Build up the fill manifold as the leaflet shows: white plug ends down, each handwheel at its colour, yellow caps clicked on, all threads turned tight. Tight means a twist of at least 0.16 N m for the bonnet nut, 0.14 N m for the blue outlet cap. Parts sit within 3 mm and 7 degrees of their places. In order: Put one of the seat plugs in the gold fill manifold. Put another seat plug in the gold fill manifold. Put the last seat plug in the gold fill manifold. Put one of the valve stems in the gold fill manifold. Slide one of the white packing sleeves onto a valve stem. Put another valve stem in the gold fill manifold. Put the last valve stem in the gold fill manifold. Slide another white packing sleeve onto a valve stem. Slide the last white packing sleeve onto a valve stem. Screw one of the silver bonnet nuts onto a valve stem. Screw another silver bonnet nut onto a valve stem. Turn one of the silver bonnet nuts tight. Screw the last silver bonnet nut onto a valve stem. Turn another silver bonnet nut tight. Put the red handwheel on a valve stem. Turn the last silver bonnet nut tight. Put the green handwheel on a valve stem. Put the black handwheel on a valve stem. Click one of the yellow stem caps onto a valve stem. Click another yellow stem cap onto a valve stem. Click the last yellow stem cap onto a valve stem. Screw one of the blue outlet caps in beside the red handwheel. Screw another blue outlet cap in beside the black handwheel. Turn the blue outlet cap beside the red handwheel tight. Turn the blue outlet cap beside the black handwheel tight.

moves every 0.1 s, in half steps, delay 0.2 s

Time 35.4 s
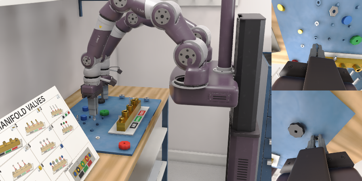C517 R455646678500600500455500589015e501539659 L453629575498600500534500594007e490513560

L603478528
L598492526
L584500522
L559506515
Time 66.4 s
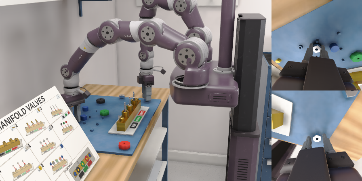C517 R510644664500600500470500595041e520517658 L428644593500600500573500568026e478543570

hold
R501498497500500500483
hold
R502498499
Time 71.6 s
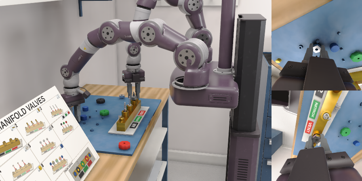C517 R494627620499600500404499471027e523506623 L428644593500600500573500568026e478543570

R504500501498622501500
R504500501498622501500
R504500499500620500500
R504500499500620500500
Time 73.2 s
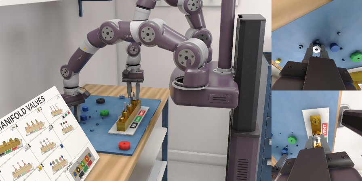C517 R494627620500600500599500485027e522506623 L428644593500600500573500568026e478543570

R502498499500570500500
R502498499500518500511
R502498499500456500500
R504498499501408502500
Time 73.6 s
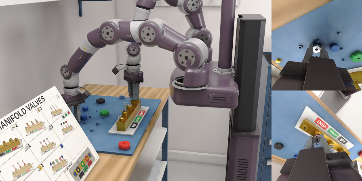C517 R494627620500600500555500416027e522506624 L428644593500600500573500568026e478543570

R502500499501386502500
R502500499500382500500
R502498499500382500500
R502498499500384500500
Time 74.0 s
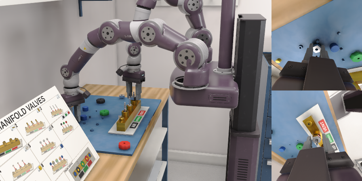C517 R494627620499600500589501455038e523506623 L428644593500600500573500568026e478543570

R502498499500384500500
R502498499500382500500
R502498499500382500500
R502500499500384500500
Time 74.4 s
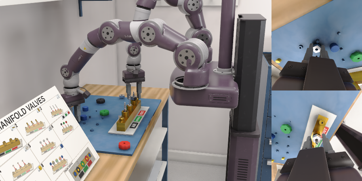C517 R494627620499600500592501539038e522506623 L428644593500600500573500568026e478543570

R502500499500384500500
R502498499500382500500
R502498499500382500500
R503498501501382502500
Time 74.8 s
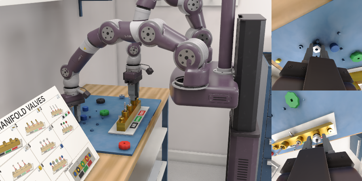C517 R494627620500600500539501592038e522506624 L428644593500600500573500568026e478543570

R503498501501382502500
R502498499502384499500
R502498499502382499500
R502498499500382500500
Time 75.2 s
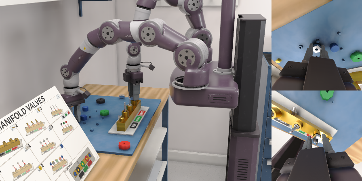C517 R494627620499600499445500584038e523506624 L428644593500600500573500568026e478543570

R502500499500384500500
R502500499501384502500
R502498499501384502500
R502498499500384500500
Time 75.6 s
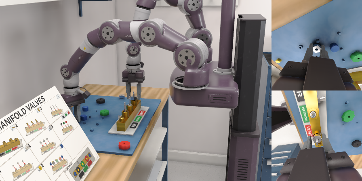C517 R494627620500600500401500512038e522506624 L428644593500600500573500568026e478543570

R502498499500382500500
R502498499500390500500
R502498499500432500500
R502498499500476500500
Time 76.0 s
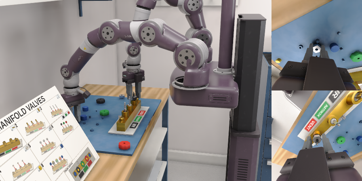C517 R494627620500600500427500432038e522506623 L428644593500600500573500568026e478543570

hold
hold
R502500499501548502485
R502500499500596500500
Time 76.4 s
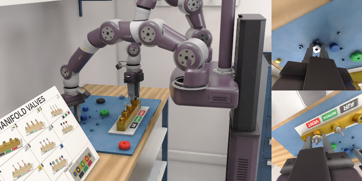C517 R494627620500600500451500413038e523506623 L428644593500600500573500568026e478543570

R502498499500616500500
R503498501500618500500
R503498501500618500493
R504498499500618500500
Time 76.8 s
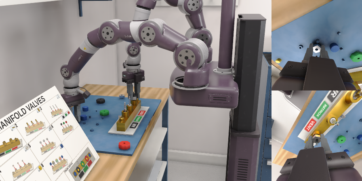C517 R494627620500600500418500443028e523506623 L428644593500600500573500568026e478543570

R504498499500616500500
R504498499500616500500
R504498499500618500500
R504498499500618500500
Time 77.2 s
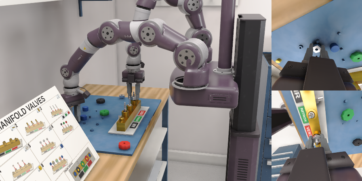C517 R494627620500600500404500527027e523506623 L428644593500600500573500568026e478543570

R504498499500618500500
R504498499500618500500
R504498499500618500500
R504498499500616500500
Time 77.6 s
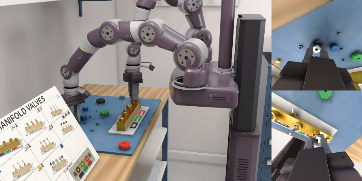C517 R494627620500600500468500595027e523506623 L428644593500600500573500568026e478543570

R504498499500616500500
R504498499500618500500
R504498499500618500500
R504498499500618500500
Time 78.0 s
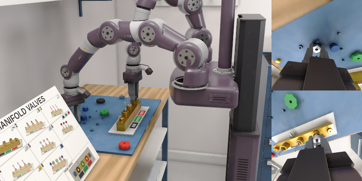C517 R494627620500600500552500585027e522506623 L428644593500600500573500568026e478543570

R504498499500616500500
R504498499500616500500
R504498499500618500500
R504498499500618500500
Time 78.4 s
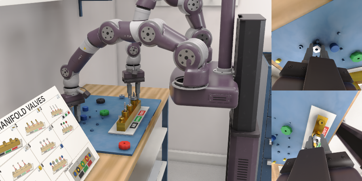C517 R494627620500600500599500515027e522506623 L428644593500600500573500568026e478543570

R504498499500618500500
R504498499500610500500
R504498499500568500500
R504498499500518500511
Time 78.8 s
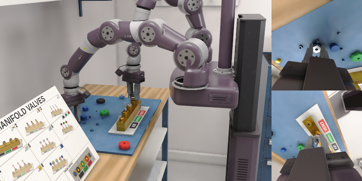C517 R494628620500600500575500434027e522506624 L428644593500600500573500568026e478543570

R504498499500458500500
R502498499500410500500
R500498500500390500500
R500500500500388500500
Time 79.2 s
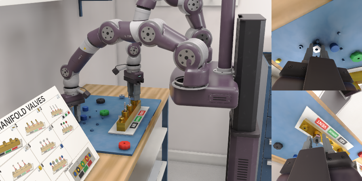C517 R494628620500600500563500422038e523506623 L428644593500600500573500568026e478543570

R502500499500388500500
R502498499500388500500
R502498499500388500500
R502498499500388500500
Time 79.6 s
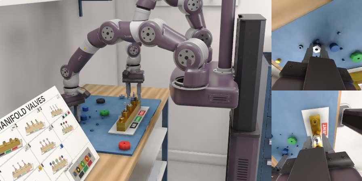C517 R494628620500600500600500493038e522507623 L428644593500600500573500568026e478543570

R502498499500388500500
R502498499500388500500
R502498499500386500500
R502498499500386500500
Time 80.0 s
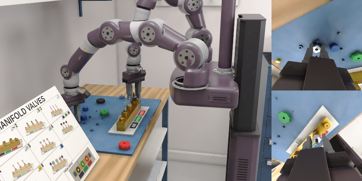C517 R494628620500600500572500569038e522506623 L428644593500600500573500568026e478543570

R502498499500388500500
R502500499500388500500
R502500499500388500500
R502498499500388500500
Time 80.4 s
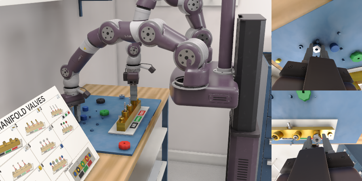C517 R494627620500600500496500600038e522506623 L428644593500600500573500568026e478543570

R503498501500388500500
R503498501501386502500
R502498499501386502500
R502498499500396500500
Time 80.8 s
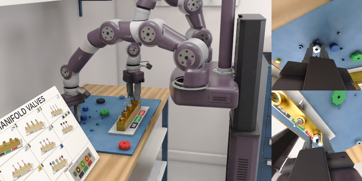C517 R494628620500600500424500565038e522506624 L428644593500600500573500568026e478543570

R502498499500434500500
R502500499500484500485
R502500499500544500500
R502498499500590500500
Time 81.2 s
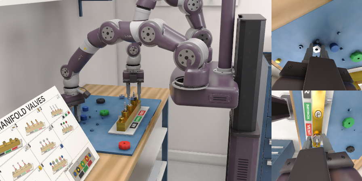C517 R494628620500600499400500503038e522506624 L428644593500600500573500568026e478543570

R504498499500610500500
R504498499500612500500
R504498499500612500494
R504498499500612500500
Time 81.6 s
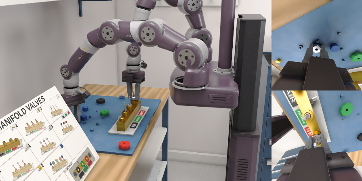C517 R494628620500600500414500550027e522506624 L428644593500600500573500568026e478543570

R504498499499614498500
R504498499499614498500
R504498499500614500500
R504498499500612500500
